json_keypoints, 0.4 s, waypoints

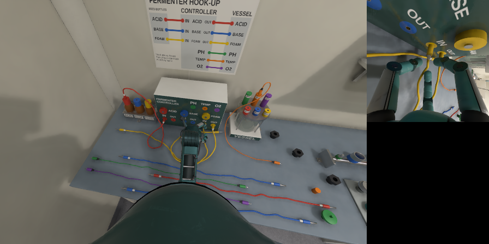R 531 -111 63, 55 -60 -59, -36 -80 48, 28, tips 0 -22 152, 20 11 152, -19 11 152. Base. Camera 105 0 695, 61 -1 -79, -1 -100 0
{"arm": {"points": [465.0, -39.2, 132.8, 539.2, -91.9, 51.2, 522.2, -130.0, 74.1], "thumb": [0.0, -22.0, 152.5], "index": [19.6, 11.3, 152.5], "middle": [-18.7, 10.8, 152.3]}, "base": [0.0, 0.0, 0.000]}

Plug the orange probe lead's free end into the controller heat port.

{"arm": {"points": [456.5, -20.8, 151.8, 529.1, -74.8, 69.7, 512.7, -110.9, 91.5], "thumb": [0.0, -21.0, 152.1], "index": [18.8, 10.6, 152.4], "middle": [-18.5, 10.4, 153.0]}, "base": [-0.4, 0.0, -0.002]}
